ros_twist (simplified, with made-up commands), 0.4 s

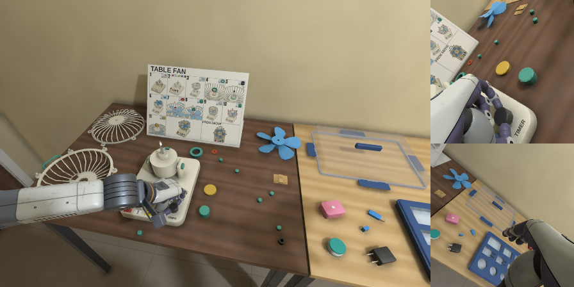R 279 -450 425, 0 0 -100, 100 0 0, 96, tips 15 -12 123, 21 106 124, 4 106 125, -13 107 122, -28 104 102. L 436 198 44, 1 0 -100, -86 51 -1, 13, tips 17 -27 107, 18 -65 108, 7 -45 63, -10 -42 56, -22 -42 51. Base. Head 10 44. Camera 131 14 638, 71 13 -69, 17 -98 0

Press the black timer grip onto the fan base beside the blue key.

right_twist: {linear: {x: 0.000, y: 0.000, z: 0.000}, angular: {x: 0.00, y: 0.00, z: 0.00}}
right_gripper: {position: 0.096}
right_thumb: {thumb_x: 0.000, thumb_y: 0.000, thumb_z: 0.000}
right_index: {index_x: 0.000, index_y: 0.000, index_z: 0.000}
right_middle: {middle_x: 0.000, middle_y: 0.000, middle_z: 0.000}
right_ring: {ring_x: 0.000, ring_y: 0.000, ring_z: 0.000}
right_little: {little_x: 0.000, little_y: 0.000, little_z: 0.000}
left_twist: {linear: {x: 0.000, y: 0.001, z: -0.013}, angular: {x: 0.01, y: -0.01, z: 0.00}}
left_gripper: {position: 0.000}
left_thumb: {thumb_x: 0.000, thumb_y: 0.000, thumb_z: 0.000}
left_index: {index_x: 0.000, index_y: 0.000, index_z: 0.000}
left_middle: {middle_x: 0.000, middle_y: 0.000, middle_z: 0.000}
left_ring: {ring_x: 0.000, ring_y: 0.000, ring_z: 0.000}
left_little: {little_x: 0.000, little_y: 0.000, little_z: 0.000}
cmd_vel: {linear: {x: 0.000, y: 0.000}, angular: {z: 0.000}}
head: {pan: 0.00, tilt: 0.00}
